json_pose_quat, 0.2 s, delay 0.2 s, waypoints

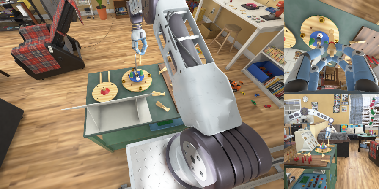R 918 27 216, -24 -8 -97, 31 -95 0, 13, tips 18 -14 146, 18 15 145, -18 6 146, -18 -5 146. Base. Camera 230 174 703, 55 -13 -82, -22 -98 0
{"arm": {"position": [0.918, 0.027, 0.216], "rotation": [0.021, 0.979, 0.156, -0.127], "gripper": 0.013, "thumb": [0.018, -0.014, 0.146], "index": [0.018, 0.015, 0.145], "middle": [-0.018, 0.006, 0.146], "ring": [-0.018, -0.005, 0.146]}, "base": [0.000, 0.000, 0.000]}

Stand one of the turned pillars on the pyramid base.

{"arm": {"position": [0.888, 0.117, 0.193], "rotation": [0.044, 0.926, 0.355, -0.120], "gripper": 0.000, "thumb": [0.018, -0.005, 0.142], "index": [0.018, 0.002, 0.140], "middle": [-0.018, -0.011, 0.138], "ring": [-0.018, 0.013, 0.138]}}
